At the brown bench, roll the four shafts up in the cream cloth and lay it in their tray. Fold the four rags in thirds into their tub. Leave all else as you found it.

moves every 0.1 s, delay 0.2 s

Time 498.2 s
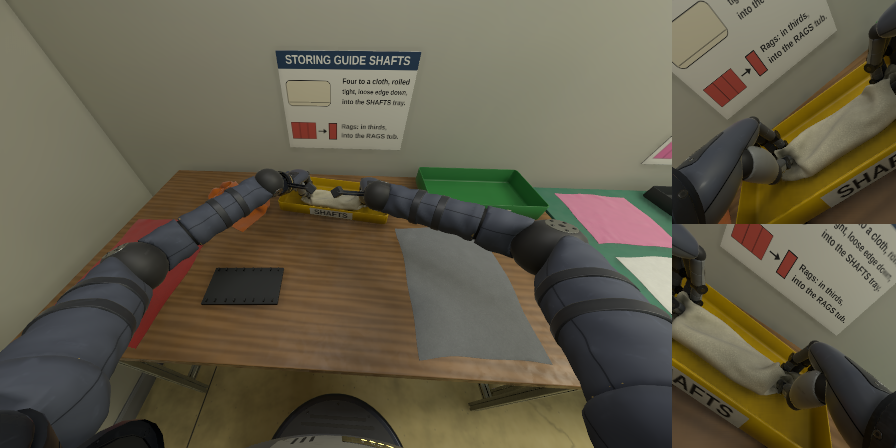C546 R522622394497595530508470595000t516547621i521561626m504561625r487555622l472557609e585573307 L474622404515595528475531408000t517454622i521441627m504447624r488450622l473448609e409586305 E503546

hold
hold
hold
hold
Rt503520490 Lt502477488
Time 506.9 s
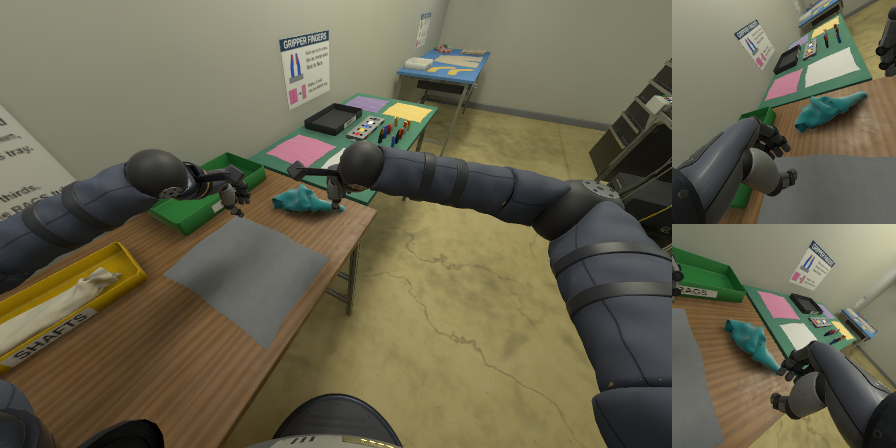C546 R497591358490599512488487598027t515526625i521568626m504567626r487568622l473570609e587556307 L441592354509599513499514401026t515474624i521433625m504433625r488432622l472430609e374566281 E503546

B500500431
B500500435
B500500441
B500500446
R499500500 B500500451
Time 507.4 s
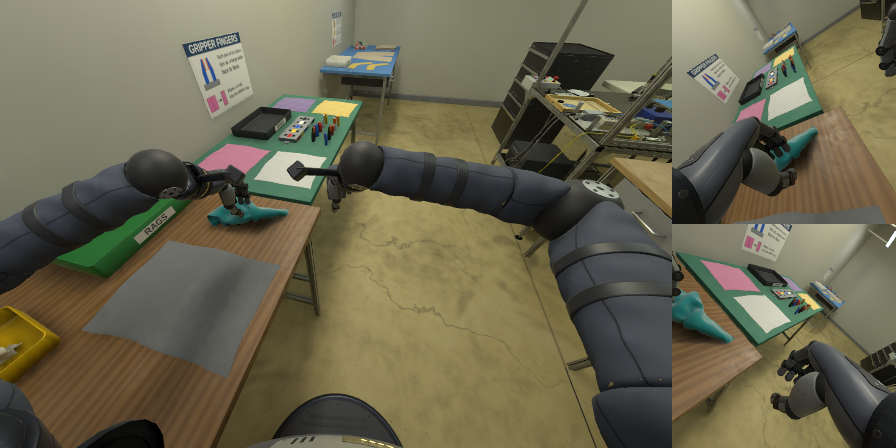C546 R497591358490599512488487598027t515526625i521568626m504567626r487568622l473570609e586556308 L441592354509599513499514401026t515474624i521433625m504433625r488432622l472430609e373566280 E503546

L499500499 B500500457
B500500464
B500500470
B500500476
R499500499 B500500482
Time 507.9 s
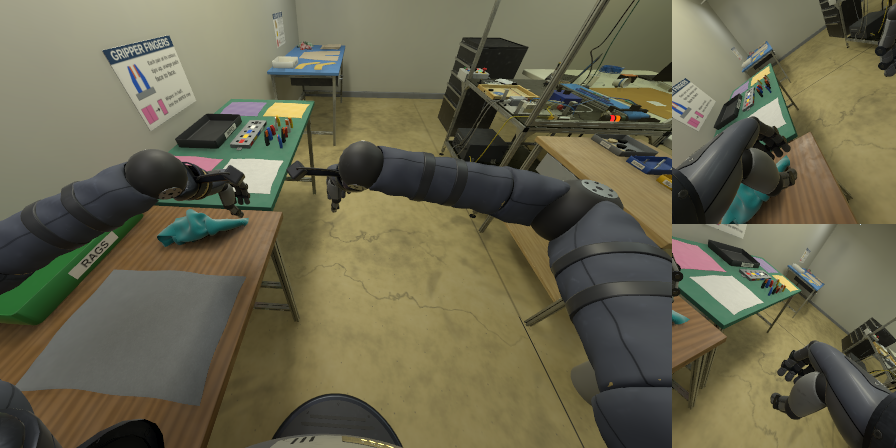C546 R497591359490599512488486598027t515526625i521568626m504567626r487568622l473570609e585556309 L441592354509599513499514401026t515474624i521433625m504433625r488432622l472430609e372566278 E503546

R498500500 L498500499500499500500 B500500489
B501500496
B507500500
B517500501
R501501502 B528500500
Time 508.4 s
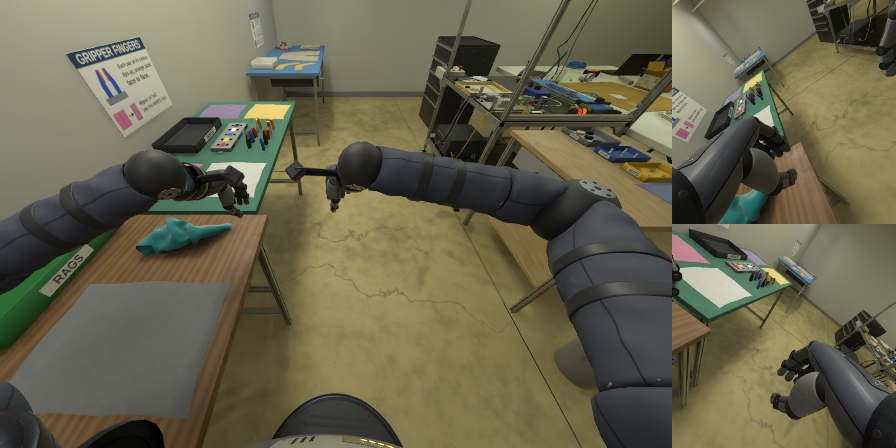C546 R497591359490599512488486598027t515526625i521568626m504567626r487568622l473570609e584556311 L441592353509599514500514401026t515474624i521433625m504433625r488432622l472430609e372566278 E503546

L501502504 B539500500
B548500500
B556500500
B562500499
B566500499
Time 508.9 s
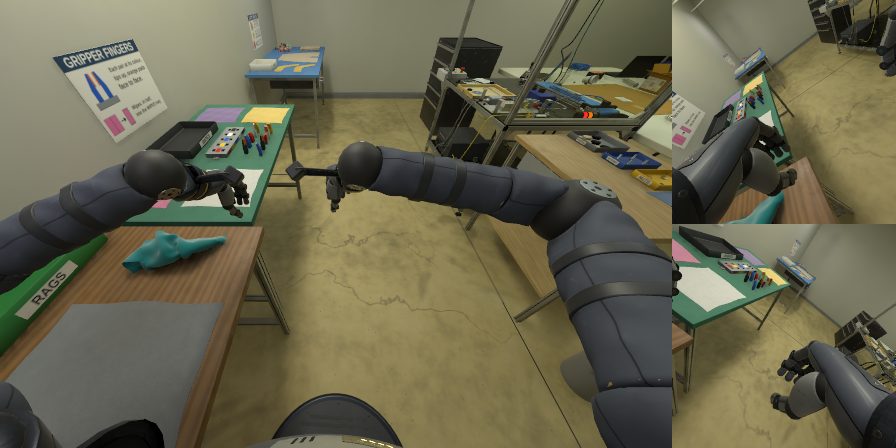C546 R497591359490599513488486598027t515526625i521568626m504567626r487568622l473570609e584556313 L441591353509599514500514401026t515474624i521433625m504433625r488432622l472430609e372566280 E503546

B567500499
B567500499
B565500499
B561500499
B555500499
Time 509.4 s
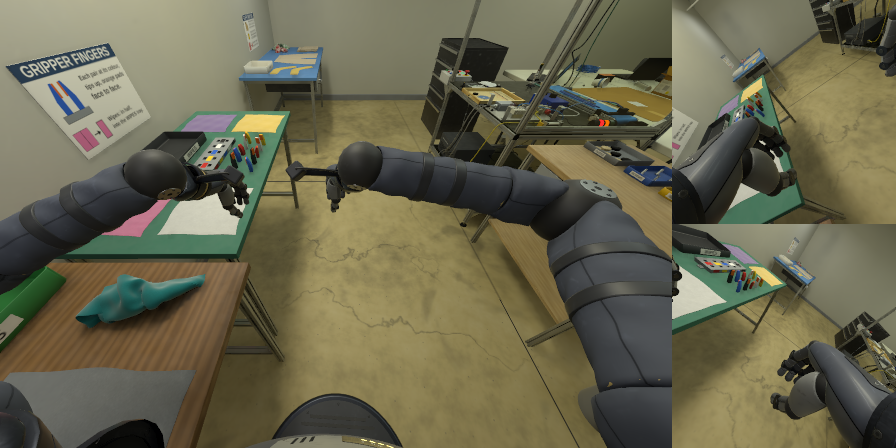C546 R497592359490599512488487598027t515526625i521568626m504567626r487568622l473570609e584556313 L441592353509599513500514401026t515474624i521433625m504433625r488432622l472430609e372566280 E503546

B547500500
B538500500
B527500500
B516500500
hold
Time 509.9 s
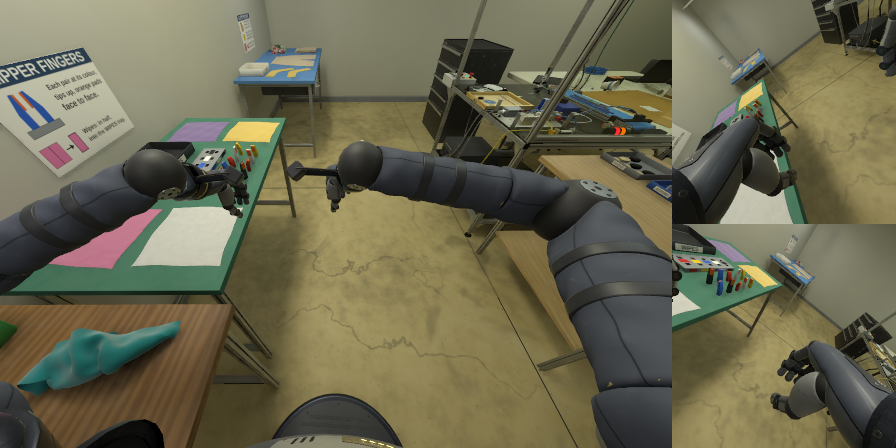C546 R497592358490599512488487598027t515526625i521568626m504567626r487568622l473570609e584556310 L441592353509599513500513401026t515474624i521433625m504433625r488432622l472430609e372566277 E503546

B501500505
B500500512
B501500520
R498501501 B501500527
B502500534
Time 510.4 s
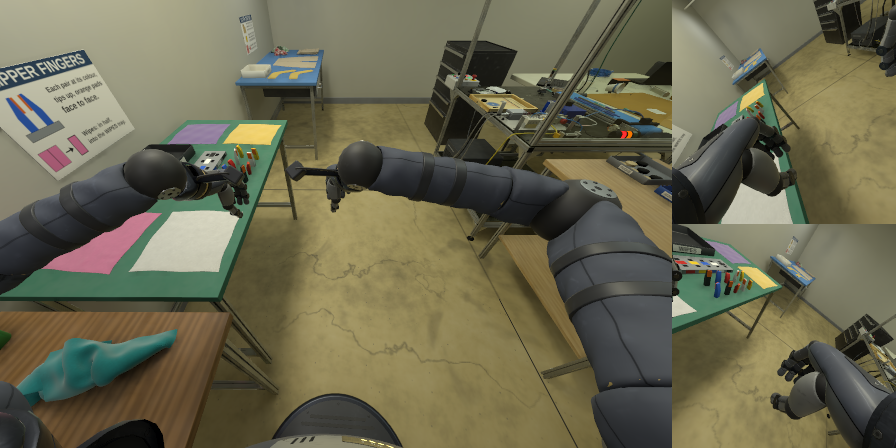C546 R497591359490599513488486598027t515526625i521568626m504567626r487568622l473570609e583556311 L441591353509599514500514401026t515474624i521433625m504433625r488432622l472430609e371566276 E503546

L499499499 B503500541
B503500547
L499500500 B503500552
B504500558
B505500563
